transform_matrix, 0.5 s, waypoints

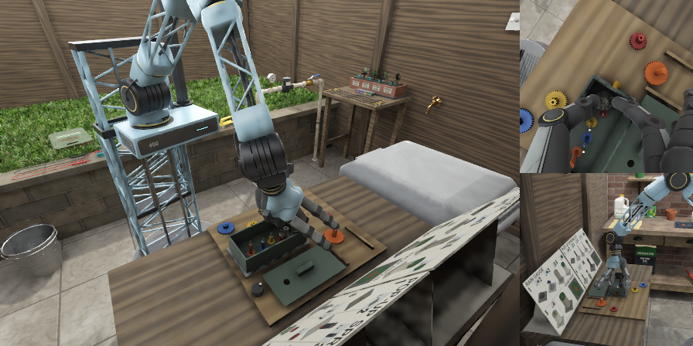R 709 63 928, -7 37 -93, 96 29 4, 20, tips 0 -23 176, 30 125 157, 0 20 178, -30 125 157. Camera 1068 -360 1434, -63 57 -52, 69 73 -3
matrix: -0.286 0.956 -0.069 0.709 0.884 0.291 0.366 0.063 0.370 0.044 -0.928 0.928; gripper: 0.020; thumb: 0.000 -0.023 0.176; index: 0.030 0.125 0.157; middle: 0.000 0.020 0.178; ring: -0.030 0.125 0.157

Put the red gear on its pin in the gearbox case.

matrix: -0.117 0.993 -0.006 0.711 0.918 0.111 0.382 0.080 0.380 0.039 -0.924 0.970; gripper: 0.026; thumb: 0.000 -0.025 0.177; middle: 0.000 0.024 0.178; ring: -0.030 0.125 0.156
